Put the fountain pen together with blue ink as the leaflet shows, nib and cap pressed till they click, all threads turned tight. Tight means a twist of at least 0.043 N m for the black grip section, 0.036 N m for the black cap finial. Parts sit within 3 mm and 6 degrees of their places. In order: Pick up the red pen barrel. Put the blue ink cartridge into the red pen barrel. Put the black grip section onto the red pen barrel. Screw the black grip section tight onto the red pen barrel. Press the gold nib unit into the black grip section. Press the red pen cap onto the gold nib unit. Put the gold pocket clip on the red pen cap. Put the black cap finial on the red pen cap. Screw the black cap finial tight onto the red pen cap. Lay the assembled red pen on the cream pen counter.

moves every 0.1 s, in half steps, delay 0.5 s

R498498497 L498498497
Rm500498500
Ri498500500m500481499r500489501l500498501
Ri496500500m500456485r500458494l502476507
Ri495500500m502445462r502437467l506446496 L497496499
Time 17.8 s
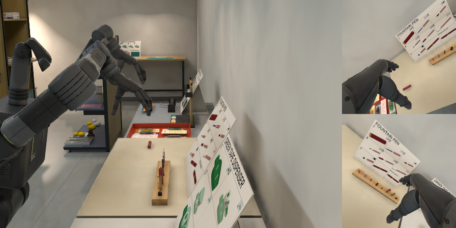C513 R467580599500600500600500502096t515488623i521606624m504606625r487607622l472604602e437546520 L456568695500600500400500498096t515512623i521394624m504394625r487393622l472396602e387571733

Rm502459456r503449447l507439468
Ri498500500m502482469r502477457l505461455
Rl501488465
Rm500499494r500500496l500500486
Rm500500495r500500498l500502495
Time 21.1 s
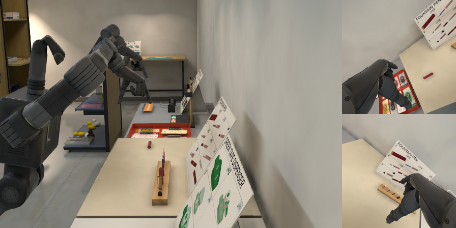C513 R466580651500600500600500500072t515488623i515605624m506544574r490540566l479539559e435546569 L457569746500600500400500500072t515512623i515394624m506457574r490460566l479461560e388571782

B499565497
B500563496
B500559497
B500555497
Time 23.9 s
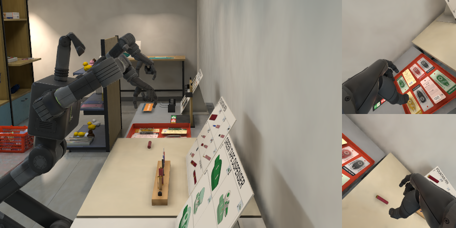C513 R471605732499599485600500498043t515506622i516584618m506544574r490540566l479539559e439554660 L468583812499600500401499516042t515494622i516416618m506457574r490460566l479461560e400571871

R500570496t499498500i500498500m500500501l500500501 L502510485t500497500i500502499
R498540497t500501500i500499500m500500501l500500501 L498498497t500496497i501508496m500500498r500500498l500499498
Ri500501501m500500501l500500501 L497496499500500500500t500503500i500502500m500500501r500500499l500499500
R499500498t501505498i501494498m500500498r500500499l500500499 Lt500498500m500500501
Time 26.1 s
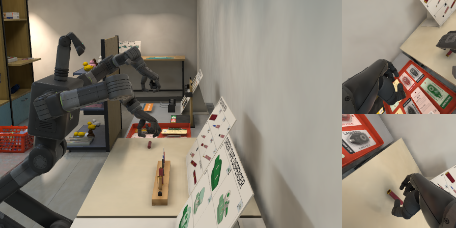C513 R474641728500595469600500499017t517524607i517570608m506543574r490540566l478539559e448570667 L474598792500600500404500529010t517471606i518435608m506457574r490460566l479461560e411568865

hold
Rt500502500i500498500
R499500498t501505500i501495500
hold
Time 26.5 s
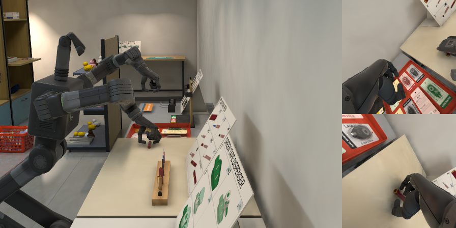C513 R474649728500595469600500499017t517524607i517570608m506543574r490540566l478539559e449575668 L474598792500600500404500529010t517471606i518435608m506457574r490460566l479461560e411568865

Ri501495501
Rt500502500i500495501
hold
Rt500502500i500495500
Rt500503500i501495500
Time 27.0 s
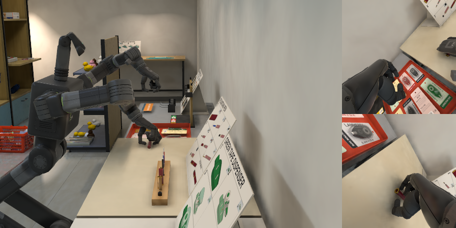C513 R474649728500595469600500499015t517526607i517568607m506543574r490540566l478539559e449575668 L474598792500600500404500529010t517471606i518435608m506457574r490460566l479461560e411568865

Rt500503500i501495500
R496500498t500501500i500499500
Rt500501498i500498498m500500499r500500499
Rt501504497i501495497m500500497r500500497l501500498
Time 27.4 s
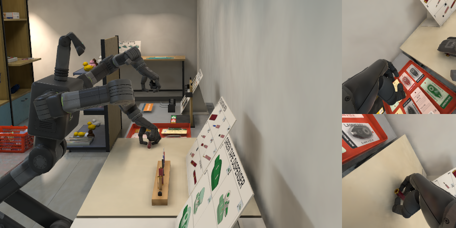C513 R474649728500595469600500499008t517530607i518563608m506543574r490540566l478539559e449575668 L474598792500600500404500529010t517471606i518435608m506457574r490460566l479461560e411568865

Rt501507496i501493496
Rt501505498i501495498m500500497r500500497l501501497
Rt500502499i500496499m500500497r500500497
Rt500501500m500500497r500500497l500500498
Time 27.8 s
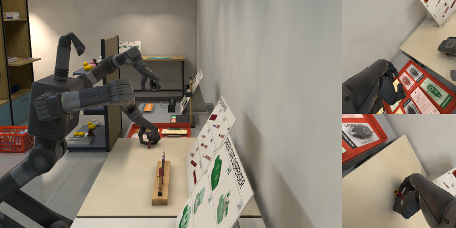C513 R474649728500595469600500499005t517532607i518560608m506543574r490540566l478539559e449575668 L474598792500600500404500529010t517471606i518435608m506457574r490460566l479461560e411568865

Rm500500497r500500497l500500498
Rt500502499m500500497r500500497l500500498
R499494498t500505498i501494498m500500497l500501498
R497484499t500506497i501493497m500500497r500501498l500501498
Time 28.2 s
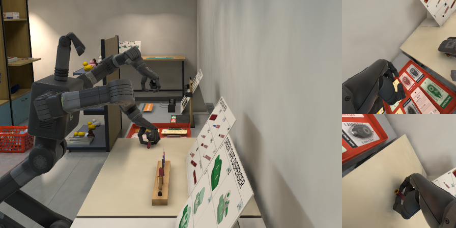C513 R474650728500595469600500499003t518533605i518559607m506543571r490540563l479539557e449575668 L474598792500600500404500529010t517471606i518435608m506457574r490460566l479461560e411568865

R497474499t500505497r500501498l500501498
R496470498503500501500t500502498i501496498m500501498
R498464497512500500500t500502499r500501499l500501499
R499452494525502499500
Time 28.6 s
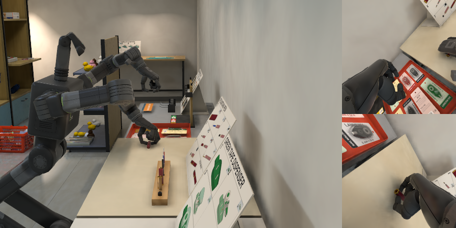C513 R474649728500595469600500499003t518533606i518559607m506544567r490540560l479540554e449575668 L474598792500600500404500529010t517471606i518435608m506457574r490460566l479461560e411568865

R499440491534502498500r499502499
R499436491538502498500
R498440497541502498500
R496446505543502497500e470498436
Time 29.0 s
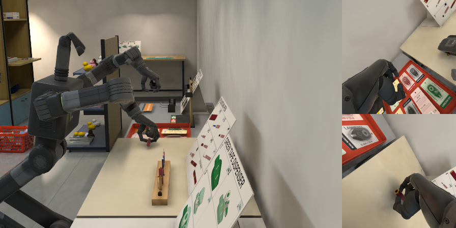C513 R474646728500595470600500499003t518533606i518559608m506544564r490541557l478541552e449573668 L474598792500600500404500529010t517471606i518435608m506457574r490460566l479461560e411568865

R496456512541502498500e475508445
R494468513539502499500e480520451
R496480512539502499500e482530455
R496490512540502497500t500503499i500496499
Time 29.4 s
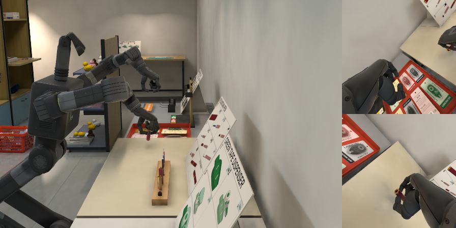C513 R474636728500599489600499498004t518533606i519559608m506545563r490543556l478542551e444570655 L474598792500600500404500529010t517471606i518435608m506457574r490460566l479461560e411568865

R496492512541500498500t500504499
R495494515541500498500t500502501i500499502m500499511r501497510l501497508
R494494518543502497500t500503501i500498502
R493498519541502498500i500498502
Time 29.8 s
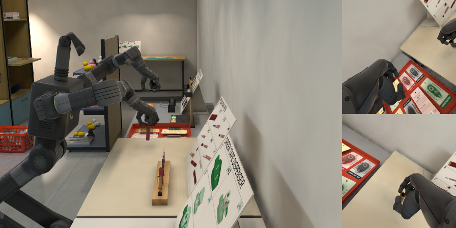C513 R473627730502599514600499497003t518533606i519559607m506545563r490543556l478542551e439572644 L474598792500600500404500529010t517471606i518435608m506457574r490460566l479461560e411568865

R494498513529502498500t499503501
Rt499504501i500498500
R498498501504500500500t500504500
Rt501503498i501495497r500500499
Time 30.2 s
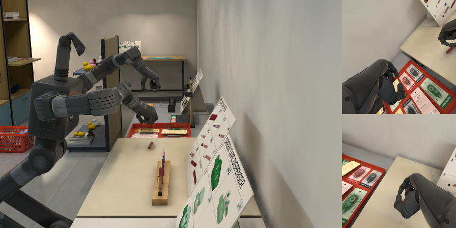C513 R473625735503590544600499495000t518538605i519553606m506544565r490542558l478541553e436580636 L474598792500600500404500529010t517471606i518435608m506457574r490460566l479461560e411568865

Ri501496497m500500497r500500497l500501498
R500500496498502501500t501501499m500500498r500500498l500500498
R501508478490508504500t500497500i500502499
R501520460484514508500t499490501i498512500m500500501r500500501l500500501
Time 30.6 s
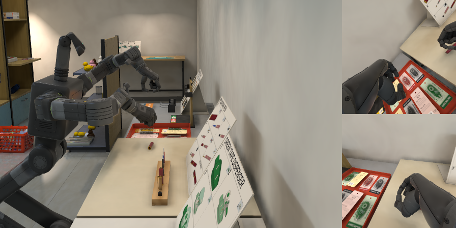C513 R472624738505579561600499494000t517539606i519552609m506543574r491540566l479539559e434587632 L474598792500600500404500529010t517471606i518435608m506457574r490460566l479461560e411568865

R503528444478518511500t499487499i498517500m500500502r499500502l500500502
R506530440475520513500t500487501i498515500m500500502
R507530439472522512500t500491501
R504530441474522511500t500496500
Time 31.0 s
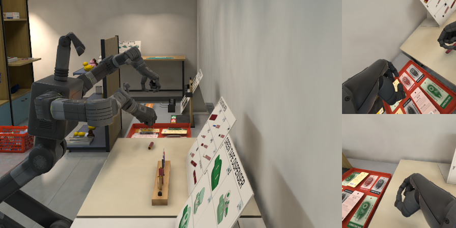C513 R472624738505579561600499493000t518540606i519552608m506543572r491540564l479540558e434587632 L474598792500600500404500529010t517471606i518435608m506457574r490460566l479461560e411568865

R505530443474520511500
R506526449478524514500
R503516467486550520500e527482537
R497506488498578527500e544480564
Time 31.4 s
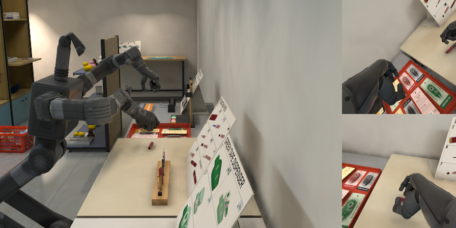C513 R473630728505587550598504482012t517528606i517567608m506543574r490540566l478539559e432585631 L474598792500600500404500529010t517471606i518435608m506457574r490460566l479461560e411568865

R497498502502596529500
R496496505504600533500
R496496505504598533500e535472572
R497498502504600533500e524452565
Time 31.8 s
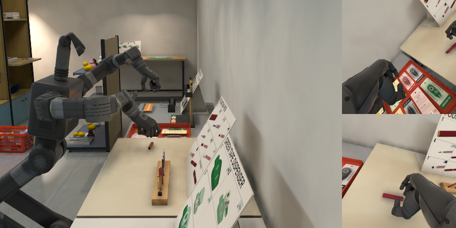C513 R475636718504594535595507469017t517524606i517570607m506543574r490540566l478539559e433584631 L474598792500600500404500529010t517471606i518435608m506457574r490460566l479461560e411568865

R498496501503600531500e515444559
R498496501504600533500e513470548
R499496503504598533500
R498498501504598533500e510498527
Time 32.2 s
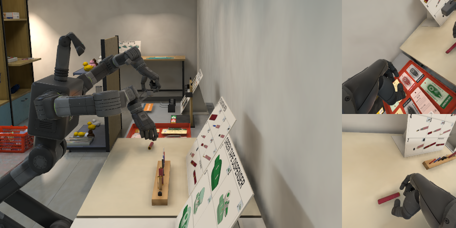C513 R475637715504595531556524421017t517524606i517570607m506543574r490540566l478539559e441581644 L474598792500600500404500529010t517471606i518435608m506457574r490460566l479461560e411568865

R498500501504600533500
R502494499504598530500e504510502
R500498500505600532500
R501498497505600532500
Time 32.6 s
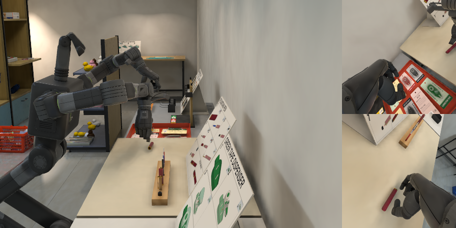C513 R475637716504595531487531406017t517524606i517570607m506543574r490540566l478539559e445573655 L474598792500600500404500529010t517471606i518435608m506457574r490460566l479461560e411568865

R499498498505598532500
R501498497504592530500e488518461
R499498498503560520500
R499498498502526508500
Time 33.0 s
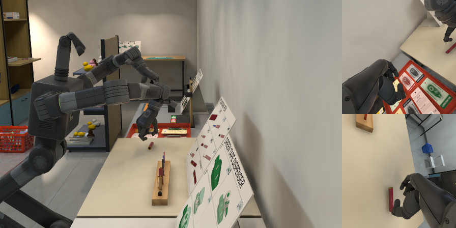C513 R475637716504595530425523438017t517524606i517570607m506543574r490540566l478539559e446574658 L474598792500600500404500529010t517471606i518435608m506457574r490460566l479461560e411568865

hold
hold
hold
hold
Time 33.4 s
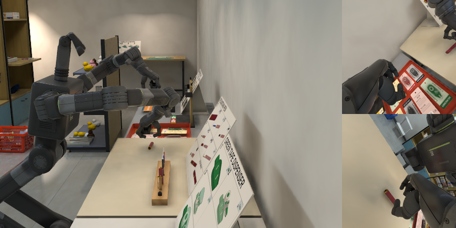C513 R475637716504595530400504500017t517524606i517570607m506543574r490540566l478539559e445579652 L474598792500600500404500529010t517471606i518435608m506457574r490460566l479461560e411568865

hold
R498500497
hold
hold
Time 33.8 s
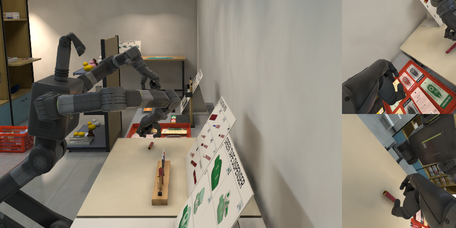C513 R475637716504595531401500512017t517524606i517570607m506543574r490540566l478539559e444579650 L474598792500600500404500529010t517471606i518435608m506457574r490460566l479461560e411568865

hold
R499520498
R500542500
R500554500
R501548497
R499538498
R497526499
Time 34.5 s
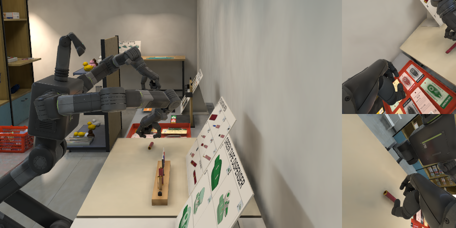C513 R475637716504595531401500512017t517524606i517570607m506543574r490540566l478539559e444579650 L474598792500600500404500529010t517471606i518435608m506457574r490460566l479461560e411568865

R497510499
hold
R499502498t500503500i500498501
Rt500505500i500496501
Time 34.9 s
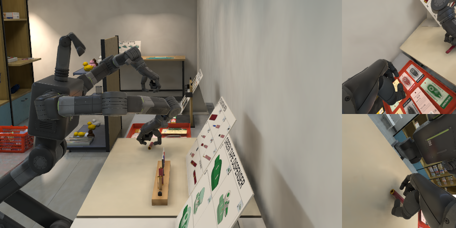C513 R476646716504595531401500512017t517524606i517570607m506543574r490540566l478539559e445584651 L474598792500600500404500529010t517471606i518435608m506457574r490460566l479461560e411568865

hold
Ri500496501
Ri500496501
Rt500501500i500496501
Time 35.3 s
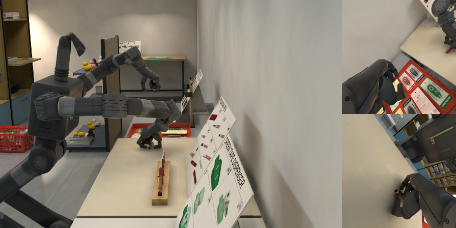C513 R476650716504595531401500512017t517524606i517570607m506543574r490540566l478539559e446586651 L474598792500600500404500529010t517471606i518435608m506457574r490460566l479461560e411568865

Rt500502500i500496501
Rt500503500i500496500
Rt500503500i500496501
Rt500503500i500496501
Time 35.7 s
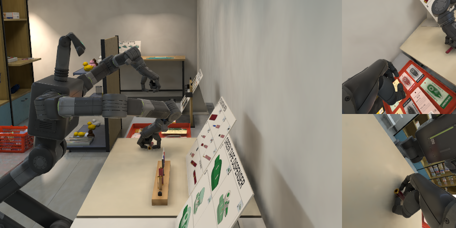C513 R476650716504595531401500512011t517528606i517567607m506543574r490540566l478539559e446586651 L474598792500600500404500529010t517471606i518435608m506457574r490460566l479461560e411568865

Ri500496501
Rt501500499i500499500
Rt501503498i501497498m500500498r500501498l501500498
Rt501506497i501494497m500500497r500500497
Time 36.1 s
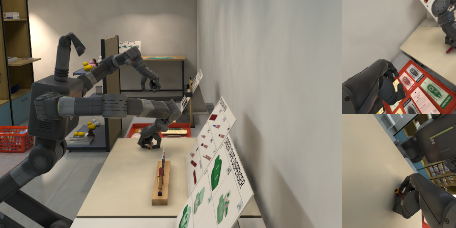C513 R476650716504595531401500512007t517531606i518563607m506543574r490540566l478539559e446586651 L474598792500600500404500529010t517471606i518435608m506457574r490460566l479461560e411568865

Rm500500497l501500497
Rt501506497i501493498m500500497r500500497
Rm500500497r500500497l501500498
Rt500506498m500500497l500500498
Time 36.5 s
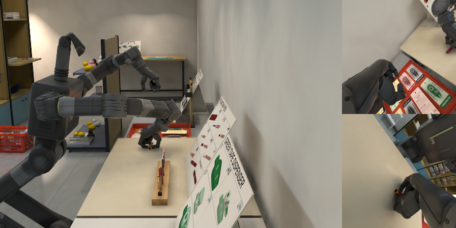C513 R476649716504595531401500512004t517532607i518560608m506543574r490540566l478539559e446586651 L474598792500600500404500529010t517471606i518435608m506457574r490460566l479461560e411568865

Rm500500497r500500497l500500498
hold
R499496498t501508497i501492497m500500497r500501497l500501498
R497486499m500500497l501501498
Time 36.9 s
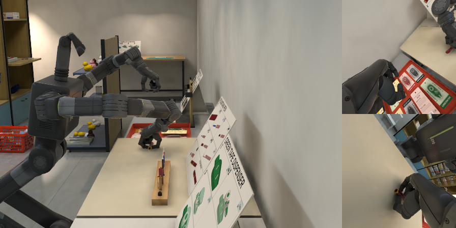C513 R476650716504595531401500512003t518533605i518560606m506543571r490540563l479539556e446586651 L474598792500600500404500529010t517471606i518435608m506457574r490460566l479461560e411568865

R497478499t501509496i502491496r500501498l500501498
R497472499t501506497i501494497m500501498r500501498
R497466499t501503499i501496499l500501499
R499456498m500501499r500502499
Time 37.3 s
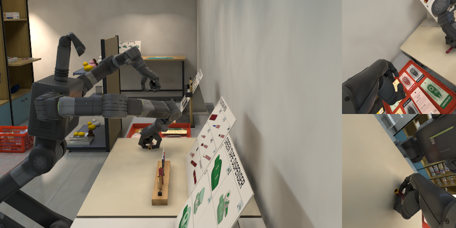C513 R476650716504595531401500512003t517534606i518560607m507543567r490540560l479539554e446586651 L474598792500600500404500529010t517471606i518435608m506457574r490460566l479461560e411568865

R499446498i501496498
R499440498
R497450499499480494500
R496472498497442480500e509470534
